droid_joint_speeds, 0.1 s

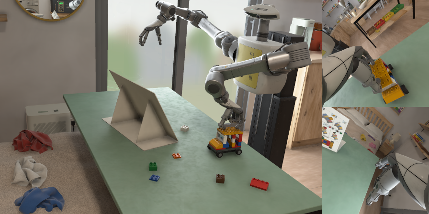R joints 62 105 -44 103 -82 69 -159, 510 -443 329, 0 0 -100, 100 0 0, 104, tips 9 -10 133, 25 112 135, 6 113 135, -11 113 131. L joints 94 80 -104 109 124 -95 -142, 457 422 113, 5 0 -100, 100 -2 5, 30, tips 14 -18 124, 17 -82 123, 7 -47 80, -11 -43 71. Torso joints 639. Base. Camera 1351 1678 749, -38 -86 -34, -92 38 6

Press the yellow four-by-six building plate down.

[0.00, 0.01, 0.00, 0.01, 0.01, -0.01, 0.00, 0.00, 0.000, 0.000, 0.000, 0.000, 0.000, 0.000, 0.000, 0.000, 0.000, 0.000, 0.000, 0.000, 0.01, 0.03, 0.01, 0.00, 0.00, -0.03, -0.01, 0.69, 0.000, 0.000, 0.000, 0.000, 0.000, 0.000, 0.000, 0.000, 0.000, 0.000, 0.000, 0.000, 0.000, 0.000, 0.000, 0.00]
